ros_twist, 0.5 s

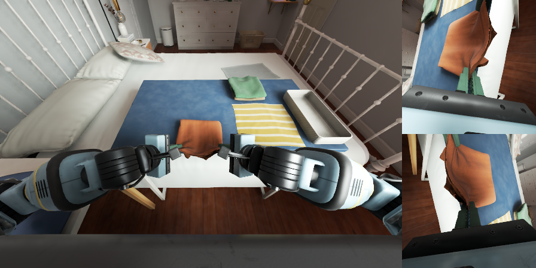R 459 -72 843, 63 41 -66, 73 -1 69, 5. L 459 79 840, 62 -41 -66, -73 0 -68, 6. Base. Head 0 52. Camera 213 0 1229, 62 0 -78, 0 -100 0

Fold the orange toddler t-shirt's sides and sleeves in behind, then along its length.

right_twist: {linear: {x: -0.011, y: 0.000, z: -0.030}, angular: {x: 0.00, y: -0.04, z: 0.00}}
right_gripper: {position: 0.006}
left_twist: {linear: {x: -0.009, y: -0.001, z: -0.030}, angular: {x: 0.01, y: -0.04, z: 0.00}}
left_gripper: {position: 0.006}
cmd_vel: {linear: {x: 0.000, y: 0.000}, angular: {z: 0.000}}
head: {pan: 0.00, tilt: 0.00}
